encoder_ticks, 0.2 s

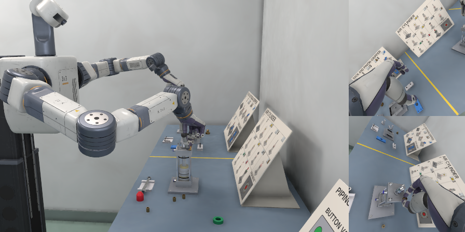R joints 69 29 -68 92 74 -65 -4, 580 -25 174, 0 -1 -100, 49 87 -1, 0, tips 14 37 123, 17 57 125, 7 44 68, -9 40 61, -21 40 55. L joints 121 84 -113 117 81 -62 26, 499 370 273, 0 0 -100, -98 17 0, 72, tips 15 -4 124, 23 -90 126, 6 -90 125, -10 -40 66, -21 -39 59. Torso joints 711. Base. Camera 629 -1146 517, -9 98 -20, 100 9 -1
2836,2383,1277,3098,2893,1304,2008,0,14,37,123,17,57,125,7,44,68,-9,40,61,-21,40,55,3425,3001,766,3382,2969,1344,2349,72,15,-4,124,23,-90,126,6,-90,125,-10,-40,66,-21,-39,59,711,0,0,2048

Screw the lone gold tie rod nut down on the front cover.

2823,2373,1268,3188,2646,1223,2435,0,16,45,120,18,48,122,7,44,66,-9,40,59,-21,39,54,3425,3000,767,3382,2970,1343,2349,72,15,-4,124,23,-90,126,6,-91,125,-10,-40,66,-21,-39,58,710,0,0,2048
